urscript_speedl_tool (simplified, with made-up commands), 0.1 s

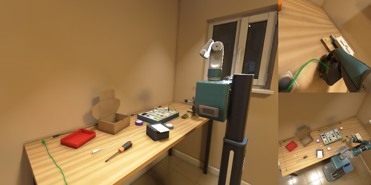R 579 453 1357, 2 100 0, 32 0 95, 4, tips 19 34 106, 18 61 107, 7 45 63, -10 43 56, -22 42 51. Base. Camera 453, 0 16 99, 100 -2 0

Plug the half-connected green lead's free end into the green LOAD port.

speedl(in_tool([0.000, 0.000, 0.000, 0.00, 0.00, 0.00]), a=5)
rq_move(240)
set_thumb([0.000, 0.000, 0.000])
set_index([0.000, 0.000, 0.000])
set_middle([0.000, 0.000, 0.000])
set_ring([0.000, 0.000, 0.000])
set_little([0.000, 0.000, 0.000])
set_base([0.000, 0.000, 0.00])
